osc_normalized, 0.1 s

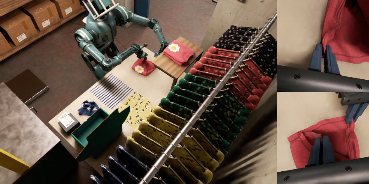R 421 139 88, 19 47 -86, 98 -1 21, 4. L 524 191 25, 0 -41 -91, -100 0 0, 8. Base. Camera 1178 -892 1501, -33 42 -84, 76 65 3

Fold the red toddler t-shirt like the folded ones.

[0.000, 0.000, 0.000, 0.000, 0.000, 0.000, 0.90, -0.004, 0.001, 0.001, 0.000, 0.000, 0.000, 0.94, 0.000, 0.000, 0.000]
